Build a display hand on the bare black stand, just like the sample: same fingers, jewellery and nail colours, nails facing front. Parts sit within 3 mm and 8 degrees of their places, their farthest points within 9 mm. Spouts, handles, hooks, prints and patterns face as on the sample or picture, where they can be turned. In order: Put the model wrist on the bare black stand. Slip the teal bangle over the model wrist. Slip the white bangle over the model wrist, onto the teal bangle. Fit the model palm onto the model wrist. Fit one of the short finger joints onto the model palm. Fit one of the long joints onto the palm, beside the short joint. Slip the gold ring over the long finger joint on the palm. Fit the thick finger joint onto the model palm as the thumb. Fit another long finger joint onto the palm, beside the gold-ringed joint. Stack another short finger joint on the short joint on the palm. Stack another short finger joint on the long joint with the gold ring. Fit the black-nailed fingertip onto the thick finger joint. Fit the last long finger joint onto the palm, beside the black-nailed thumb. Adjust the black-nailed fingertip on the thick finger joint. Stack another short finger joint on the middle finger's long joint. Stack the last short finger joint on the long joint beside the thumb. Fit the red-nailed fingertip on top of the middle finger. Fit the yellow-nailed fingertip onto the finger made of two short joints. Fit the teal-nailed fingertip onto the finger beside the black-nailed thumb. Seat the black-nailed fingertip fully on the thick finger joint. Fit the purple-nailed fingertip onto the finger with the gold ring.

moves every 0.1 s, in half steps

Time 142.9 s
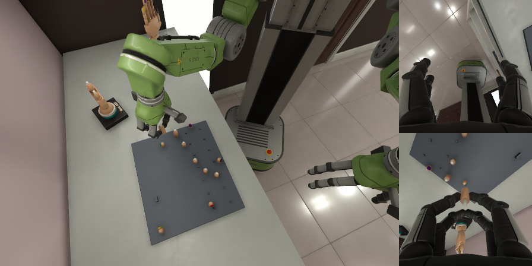C562 R468616321485599508454500411011t518486646i518513646m482505643r482494643e522582373 L594618275500600500403500525126t518574647i518426647m482426647r482574647e626572343

R413460560501506503500
R415462561500506500500
R415462561
R414464563502504501500
R412464562501506503500
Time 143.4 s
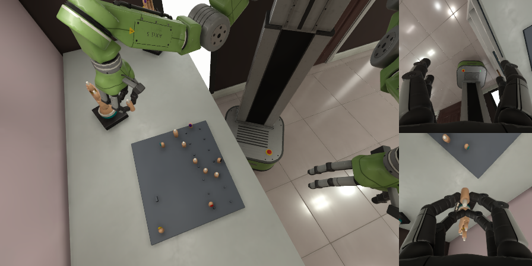C562 R445606337486599509450500413011t518486646i518513646m482505643r482494643e509576376 L594618275500600500403500525126t518574647i518426647m482426647r482574647e626572343

R413466560
R415468561500504500500
R414470563500506500500
R414474563501506503500
R412480562501504503500
